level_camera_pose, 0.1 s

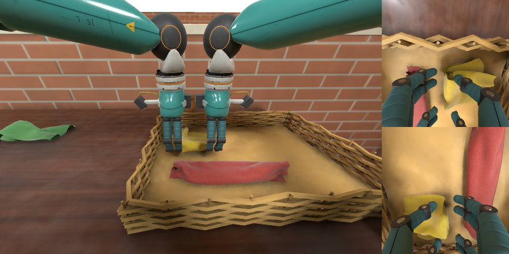R 58 205 295, 0 100 6, 1 6 -100, 31, tips 0 -25 146, 12 24 147, -12 23 147. L -42 205 291, 0 100 6, -1 -6 100, 32, tips 0 25 145, 12 -24 147, -12 -24 147. Base. Head 0 29. Camera 259, 0 48 88, 100 0 0
R514551324500600506501506400031t500500500i500500500m500500500 L490551323500600506499494600032t500500500i500500500m500500500 B500500500 E500500

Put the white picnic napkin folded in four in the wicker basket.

R514550324500600506501506400031t500499500m500501500 L490550323500600505499495600032i500499500m500499500
